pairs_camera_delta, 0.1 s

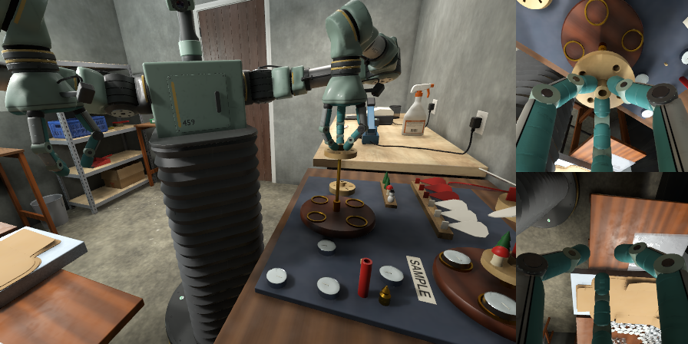R -336 -15 411, 6 94 35, -72 28 -63, 31, tips 0 -23 146, 20 12 147, -20 12 146. L 195 -67 545, 6 93 36, 72 20 -67, 13, tips 0 15 146, 13 -7 146, -12 -7 146. Base. Camera 352, -6 -94 -35

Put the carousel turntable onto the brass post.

R: position x=+0 y=+0 z=+0 grip=-1 thumb thumb_x=+0 thumb_y=+0 thumb_z=+0 index index_x=+0 index_y=+0 index_z=+0 middle middle_x=+0 middle_y=+0 middle_z=+0 | L: position x=+2 y=+38 z=+14 rotation rx=+0.1 ry=+0.0 rz=+0.0 grip=-13 thumb thumb_x=+0 thumb_y=-5 thumb_z=-2 index index_x=-6 index_y=+4 index_z=-3 middle middle_x=+6 middle_y=+4 middle_z=-3 | base forward=+0 left=+0 turn_left=+0.0
